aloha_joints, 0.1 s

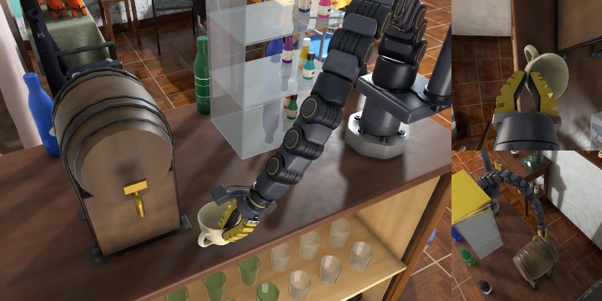R joints -22 20 -4 20 -55 9 -96, 532 162 89, 51 -19 -84, -14 -98 14, 0. Camera 740 589 688, -33 -69 -65, -90 44 -1
[-0.387, 0.358, -0.076, 0.353, -0.954, 0.151, -1.678, 0.00]

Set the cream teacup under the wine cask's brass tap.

[-0.478, 0.394, 0.040, 0.290, -0.880, 0.161, -2.021, 0.00]
